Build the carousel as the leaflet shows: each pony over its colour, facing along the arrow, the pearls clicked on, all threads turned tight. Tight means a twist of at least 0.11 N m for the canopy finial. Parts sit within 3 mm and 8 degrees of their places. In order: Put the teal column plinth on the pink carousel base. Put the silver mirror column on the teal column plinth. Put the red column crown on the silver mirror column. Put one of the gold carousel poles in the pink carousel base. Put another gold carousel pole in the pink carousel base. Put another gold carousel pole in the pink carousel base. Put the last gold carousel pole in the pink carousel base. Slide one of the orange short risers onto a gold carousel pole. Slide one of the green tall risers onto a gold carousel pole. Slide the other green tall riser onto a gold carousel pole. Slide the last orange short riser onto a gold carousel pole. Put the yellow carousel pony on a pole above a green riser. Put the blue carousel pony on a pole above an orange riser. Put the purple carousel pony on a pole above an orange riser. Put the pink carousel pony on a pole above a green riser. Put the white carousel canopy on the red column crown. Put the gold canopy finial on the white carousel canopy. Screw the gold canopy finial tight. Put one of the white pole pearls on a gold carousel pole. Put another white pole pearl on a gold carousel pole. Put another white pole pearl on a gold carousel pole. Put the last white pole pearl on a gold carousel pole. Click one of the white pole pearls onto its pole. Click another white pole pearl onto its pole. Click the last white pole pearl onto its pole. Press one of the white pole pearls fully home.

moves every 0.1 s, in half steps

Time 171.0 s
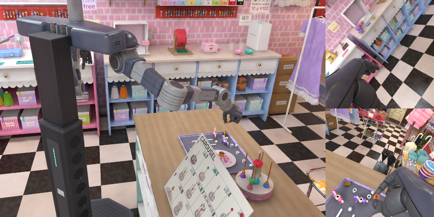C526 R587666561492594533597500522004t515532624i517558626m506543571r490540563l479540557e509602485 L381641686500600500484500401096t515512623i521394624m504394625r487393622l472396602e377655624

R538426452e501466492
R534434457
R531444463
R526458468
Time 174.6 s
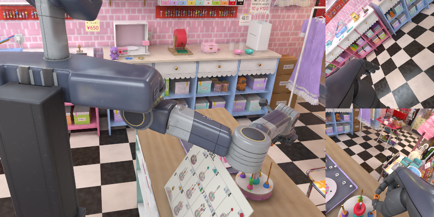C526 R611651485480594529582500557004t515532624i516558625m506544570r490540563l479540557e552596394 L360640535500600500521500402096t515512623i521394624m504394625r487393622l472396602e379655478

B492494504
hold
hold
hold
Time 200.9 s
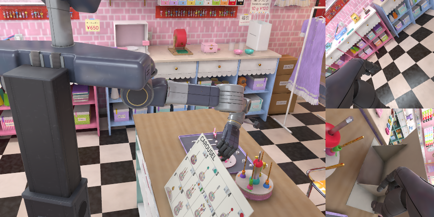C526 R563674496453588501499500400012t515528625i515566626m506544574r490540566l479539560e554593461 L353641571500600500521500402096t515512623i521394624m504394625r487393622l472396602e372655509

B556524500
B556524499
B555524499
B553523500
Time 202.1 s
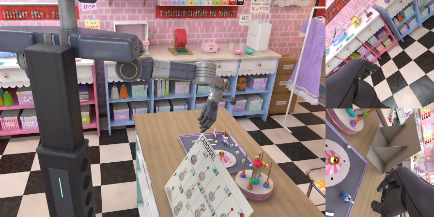C526 R551674551453588501499500400012t515528625i515566626m506544574r490540566l479539560e542593517 L341641626500600499521499402096t515512623i521394624m504394625r487393622l472396602e360655566

hold
hold
hold
hold
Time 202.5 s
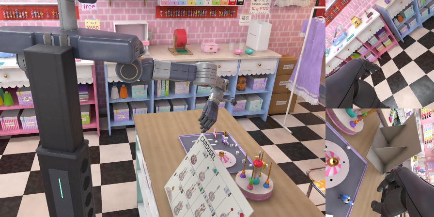C526 R552674550453588501499500400012t515528625i515566626m506544574r490540566l479539560e542593517 L342641625500600500521500402096t515512623i521394624m504394625r487393622l472396602e360655566

hold
hold
hold
hold
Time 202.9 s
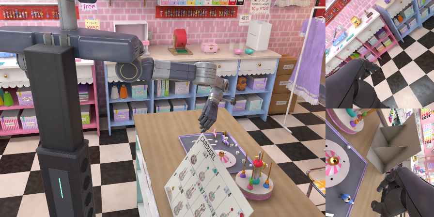C526 R552674550453588501499500400012t515528625i515566626m506544574r490540566l479539560e542593517 L342641625500600500521500402096t515512623i521394624m504394625r487393622l472396602e360655566

hold
R498502500 L498504500
R498514500e500516502 L498516500e500516500
R498530498e500534502 L498532498e500532502
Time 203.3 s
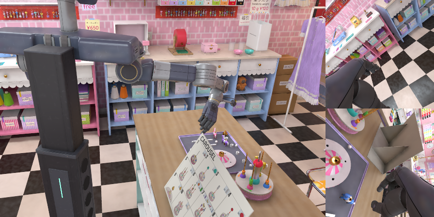C526 R552677550453588501499500400012t515528625i515566626m506544574r490540566l479539560e542594518 L342643625500600500521500402096t515512623i521394624m504394625r487393622l472396602e360657565

R498544498e500544502 L498544498e502542498
R498550498e499548504 L498550498e503544490
R498544498e501544504 L498544498e501542494
R496536499e500540502 L498538498e500538502
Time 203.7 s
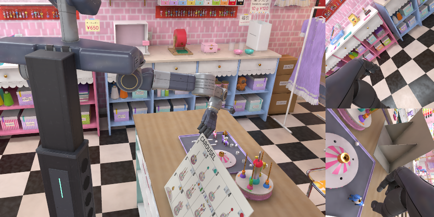C526 R552687550453588501499500400012t515528625i515566626m506544574r490540566l479539560e542604518 L342654625500600500521500402096t515512623i521394624m504394625r487393622l472396602e361666564

R498532498e500536500 L498534498e499538504
R498524498e500532500 L498526498e496534515
Le498518512
hold
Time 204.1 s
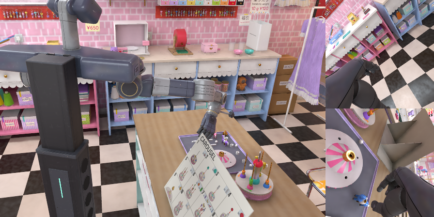C526 R552691550453588501499500400012t515528625i515566626m506544574r490540566l479539560e542610517 L342658626500600500521500402096t515512623i521394624m504394625r487393622l472396602e360673566

hold
L497502496
hold
R500502500
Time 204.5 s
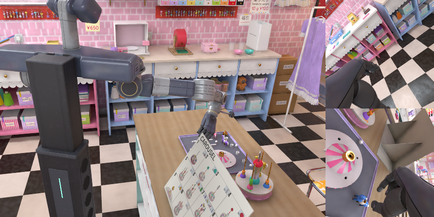C526 R552691550453588501499500400012t515528625i515566626m506544574r490540566l479539560e542610517 L342658625500600500521500402096t515512623i521394624m504394625r487393622l472396602e360673566

R503514506
R505520507500502500500
R503514506
hold
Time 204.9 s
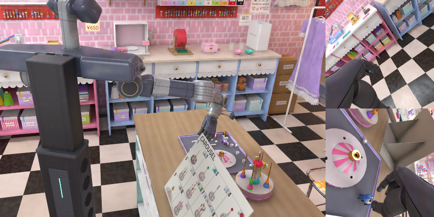C526 R553695551453588501498500400012t515528625i515566626m506544574r490540566l479539560e542613520 L342658625500600500521500402096t515512623i521394624m504394625r487393622l472396602e360673566

hold
hold
hold
R498510498
R498522498
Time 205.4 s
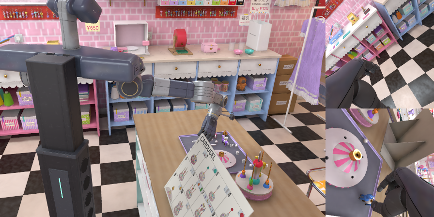C526 R553696551453588501498500400012t515528625i515566626m506544574r490540566l479539560e542613520 L342658625500600500521500402096t515512623i521394624m504394625r487393622l472396602e360673566

R498524498
R498520498
R498514498
R498508498
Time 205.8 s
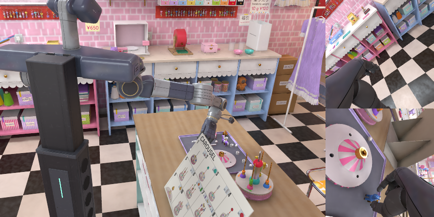C526 R553701551453588501498500400012t515528625i515566626m506544574r490540566l479539560e541617522 L342658625500600500521500402096t515512623i521394624m504394625r487393622l472396602e360673566

hold
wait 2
Rt500506500i500494500
hold
Rt500506500i501494500
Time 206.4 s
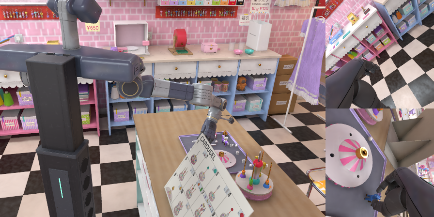C526 R553701551453588501498500400006t515532625i515561626m506544574r490540566l479539560e541617522 L342658625500600500521500402096t515512623i521394624m504394625r487393622l472396602e360673566

Rt500505500i501494500
Rt500505500i501494500
Rt500505500i501494500
Rt500503499i500496499
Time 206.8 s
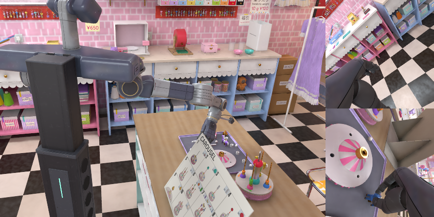C526 R553701551453588501498500400000t515536625i516557627m506544574r490540566l479539560e541617522 L342658625500600500521500402096t515512623i521394624m504394625r487393622l472396602e360673566

Rt501507497i501492497m500500498r500500499l500501498
Rt501511495i502489495m500500497r500500497l501500497
Rt501511496i502490496m500500497l501500497
R500490498t501512496i502489496m500500497r500500497l501500497
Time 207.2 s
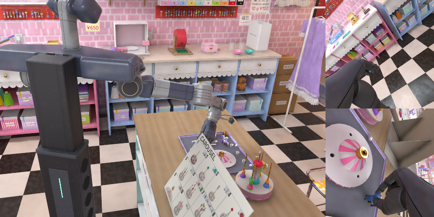C526 R553701551453588501498500400000t515537624i517556626m506544571r490540563l479539557e541617522 L342658625500600500521500402096t515512623i521394624m504394625r487393622l472396602e360673566

R500472498t501511497m500500497r500500497
R507456491500496500500m500500497l500500498
R519446477500490500500m500500497r500500497l500500498e506460487
R531438465500484500500
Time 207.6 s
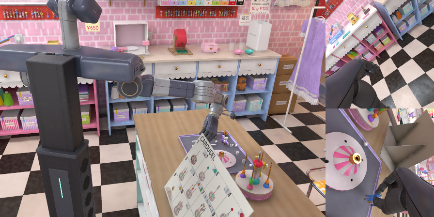C526 R555693549453588500502500400000t515537624i517556626m507544568r491540560l479539554e542611519 L342658625500600500521500402096t515512623i521394624m504394625r487393622l472396602e360673566

R542434454500480500500t502511497m500500497r500501497l500501498
R551434446500478500500
R555434444500476500500m500500497l500501498
R556436441500474500500m500501498r499501498e497452476
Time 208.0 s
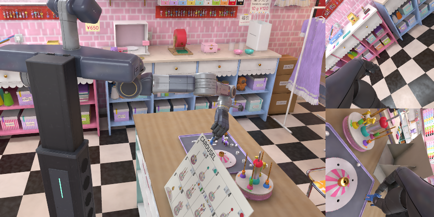C526 R567678538454588492518500402000t515537624i517556626m507544565r491541558l479540552e542601512 L342658625500600500521500402096t515512623i521394624m504394625r487393622l472396602e360673566

R556440439500474500500e495452479
R558442439500474500500e493458477
R560444439500474498500m500500499r500502499l500501499e490462475
R560446437500474498500e491464479
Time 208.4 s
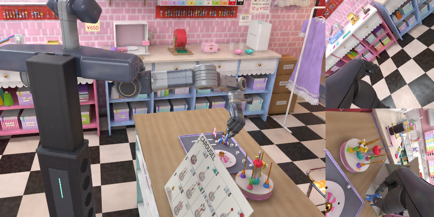C526 R580665525456588483538501407000t515537624i517556626m507545563r490542556l478541551e541591507 L342658625500600500521500402096t515512623i521394624m504394625r487393622l472396602e360673566

R559448435500472500500
R561450435500470500500
R563454434500470500500
R565458432500472498500
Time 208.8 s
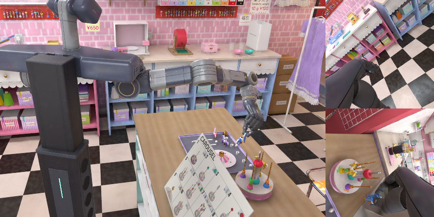C526 R595655510460588474557501418000t515537624i517556626m507545563r490543556l478542550e539585501 L342658625500600500521500402096t515512623i521394624m504394625r487393622l472396602e360673566

R565464430500470498500e493486483
R563474430500470500500
R561486435500472498500
R554506442500474498500
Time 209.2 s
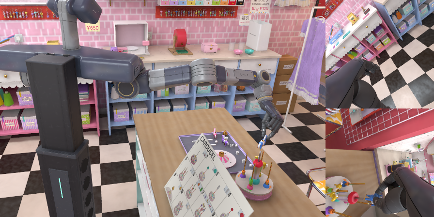C526 R610649495467588466573501432000t515537624i517556626m507545563r490543556l478542550e537585497 L342658625500600500521500402096t515512623i521394624m504394625r487393622l472396602e360673566

R542526454500478498500
R528540470500486500500
R512544486500494500500
R503534495t503511496
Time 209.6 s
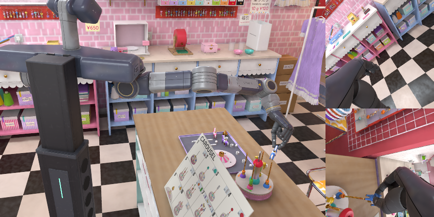C526 R618657488471588462580501441000t515537624i517556626m507545563r490543556l478542550e539591496 L342658625500600500521500402096t515512623i521394624m504394625r487393622l472396602e360673566

R500514498500498498500
hold
hold
hold
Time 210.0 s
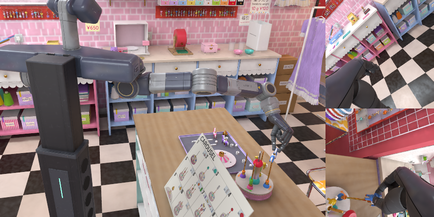C526 R618659487472588462581500441000t516537624i517556626m507545563r490543556l478542550e539592496 L342658625500600500521500402096t515512623i521394624m504394625r487393622l472396602e360673566

L498500498
R496498499500502498500
R496500499493504495500
R496500499487506494500
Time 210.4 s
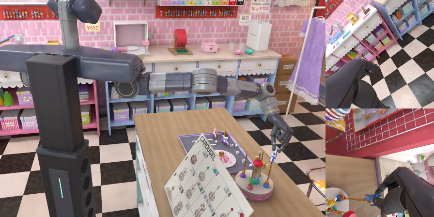C526 R618659487473587459580496440000t516537624i517556626m507545563r490543556l478542550e539592496 L342658625500600500521500402096t515512623i521394624m504394625r487393622l472396602e360673566

R496502501491506495500
R496504501
R496504499
R498504498
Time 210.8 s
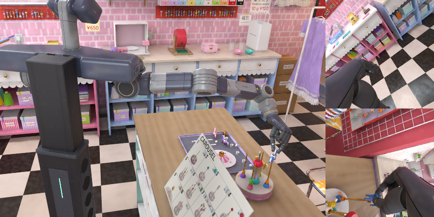C526 R617660487474587457578494438000t516537624i517556626m507545563r490543556l478542550e539593498 L342658625500600500521500402096t515512623i521394624m504394625r487393622l472396602e360673566

R497504496
R498504498
R498506498
R498506500
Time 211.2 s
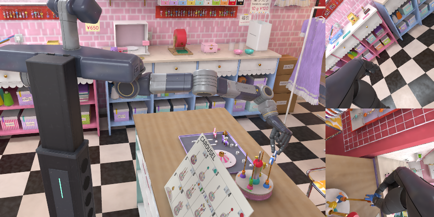C526 R618662487474587457578494438000t516537624i517556626m507545563r490543556l478542550e540594498 L342658625500600500521500402096t515512623i521394624m504394625r487393622l472396602e360673566

R496508499
R496512499
R498518498
R498524498
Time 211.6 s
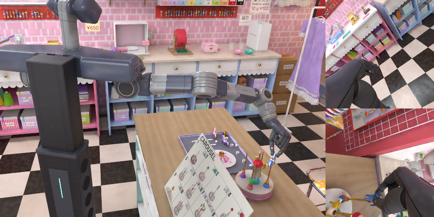C526 R618665487473587458578494438000t516537624i517556626m507545563r490543556l478542550e540596498 L342658625500600500521500402096t515512623i521394624m504394625r487393622l472396602e360673566

R498534498
R498542498
R498544498
R498542498
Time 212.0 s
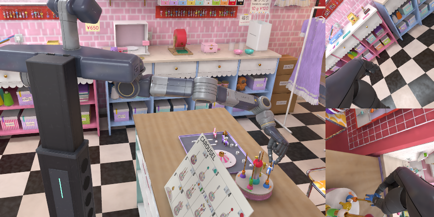C526 R617675487473587458578494438000t516537624i517556626m507545563r490543556l478542550e541602499 L342658625500600500521500402096t515512623i521394624m504394625r487393622l472396602e360673566

R498540498
R498538500
R498530500
R498522498e498526502
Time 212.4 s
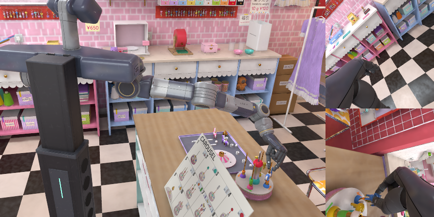C526 R618683487473587457578494438000t516537624i517556626m507545563r490543556l478542550e541608501 L342658625500600500521500402096t515512623i521394624m504394625r487393622l472396602e360673566

R498514498
R495506497
R496500499
R498498498
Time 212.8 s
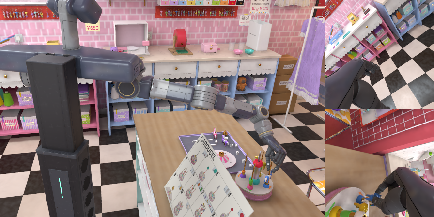C526 R617684487474587457578494438000t516537624i517556626m507545563r490543556l478542550e541611501 L342658625500600500521500402096t515512623i521394624m504394625r487393622l472396602e360673566

hold
hold
hold
hold
R496498499
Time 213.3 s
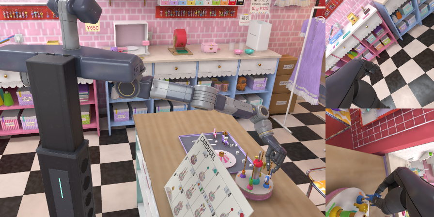C526 R618684487474587457578494438000t516537624i517556626m507545563r490543556l478542550e541611501 L342658625500600500521500402096t515512623i521394624m504394625r487393622l472396602e360673566

hold
hold
hold
hold
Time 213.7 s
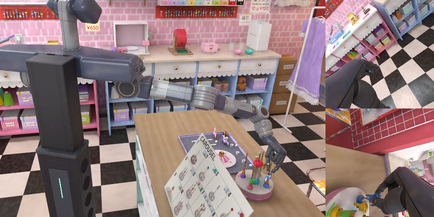C526 R617684487474587457578494438000t516537624i517556626m507545563r490543556l478542550e541611501 L342658625500600500521500402096t515512623i521394624m504394625r487393622l472396602e360673566

Rt501505499i500494498
Rt499500500i500499500
Rt500499500i500502500
Rt500498500i500503500
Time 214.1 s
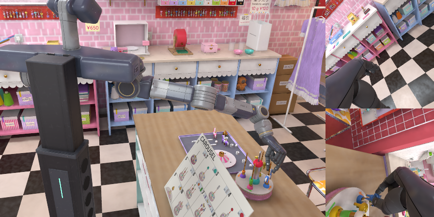C526 R617684487474587457578494438001t515535625i516558626m507545563r490543556l478542550e541611501 L342658625500600500521500402096t515512623i521394624m504394625r487393622l472396602e360673566

Rt501497500i500504500
Rt500492500i499508500m500500502r500499502l500499501
Rt500494500m500497504r500496503l500498505
Rm500499507r500499505l500499504
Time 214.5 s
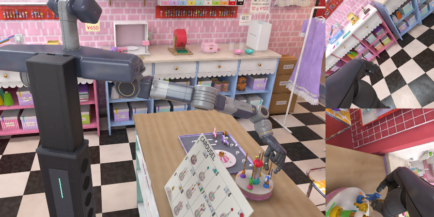C526 R617684487474587457578494438011t515529625i516565626m507543566r490541558l478540553e541611501 L342658625500600500521500402096t515512623i521394624m504394625r487393622l472396602e360673566

Rm500500504r500499504l501498504
Rm500500503r500501505l501499504
R496488499m500501504r500499505l501499504
R496472499l500501503
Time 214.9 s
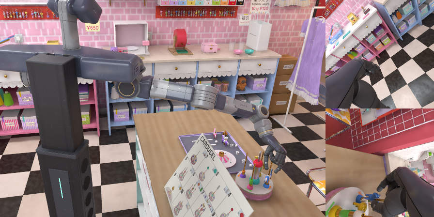C526 R617683487473586457578494438012t515528625i516566626m507543571r490540564l479539558e541610501 L342658625500600500521500402096t515512623i521394624m504394625r487393622l472396602e360673566

R496456503500498500500m499501503r500500502l500500501
R493442509500496500500m499500502r500500501l500500501
R485434524500494500500m500500502
R476430542500488500500e493440481
